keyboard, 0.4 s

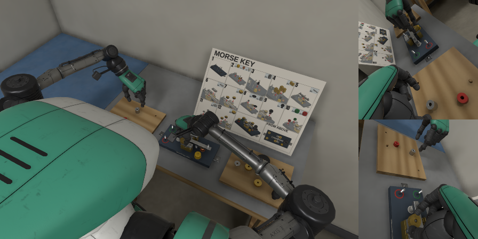R 20 774 555, 0 100 0, -46 0 89, 10, tips 14 30 125, 16 65 126, 6 44 69, -10 41 62, -22 41 57. L -176 772 742, 0 100 0, -88 0 47, 32, tips 15 -15 124, 15 -80 126, 6 -44 74, -10 -40 66, -21 -39 59. Base. Camera 849, 0 77 64, 100 -1 0

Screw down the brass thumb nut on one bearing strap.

R> z6 thumb -7 -15 2 index 1 15 2
